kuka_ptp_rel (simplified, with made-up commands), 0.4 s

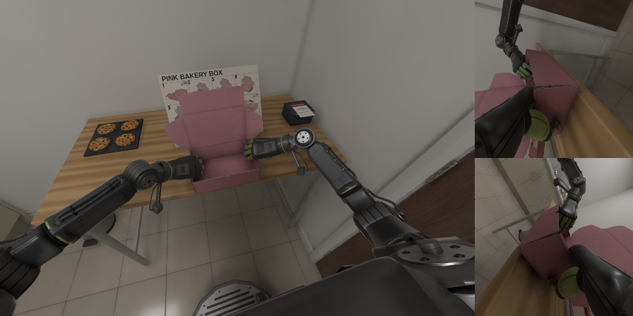R joints 24 38 -16 89 86 -63 -87, 539 -221 893, 51 18 -84, 5 97 24, 4, tips 14 41 122, 21 59 124, 4 61 124, -13 63 122, -27 68 110. L joints 52 33 -69 95 60 -37 -57, 547 17 889, 66 -11 -74, 15 99 -1, 3, tips 13 -36 123, 21 -55 125, 4 -54 125, -13 -54 121, -28 -53 109. Torso joints 454. Base. Head -17 48. Camera 98 -23 1421, 64 -19 -74, -29 -96 0

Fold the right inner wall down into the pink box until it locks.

R: PTP_REL {A1 -1.81, A2 1.09, A3 -1.79, A4 5.25, A5 -7.72, A6 4.03, A7 1.58}
R: GRIP(0.0)
R: SET_ring({ring_x -0.1, ring_y -0.9, ring_z -0.1})
L: GRIP(0.0)
L: SET_index({index_x -0.5, index_y 2.0, index_z -1.2})
